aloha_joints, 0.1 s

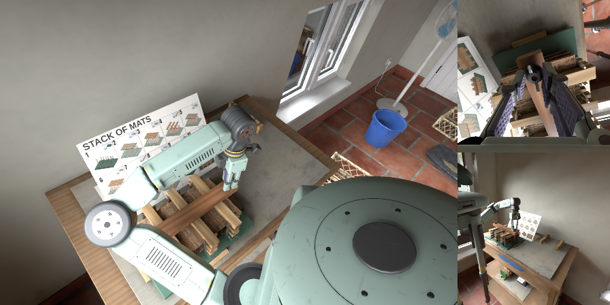R joints 0 108 60 119 59 106 12, 379 -319 186, 0 -1 -100, -65 76 0, 25. Torso joints 620. Base. Camera 294 171 891, 13 -64 -76, -94 -31 11
[-0.004, 1.878, 1.043, 2.068, 1.030, 1.847, 0.203, 0.21, 0.620, 0.000, 0.000, 0.000]

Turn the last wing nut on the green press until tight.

[-0.005, 1.892, 1.036, 2.055, 1.018, 1.850, 0.186, 0.33, 0.620, 0.000, 0.000, 0.000]
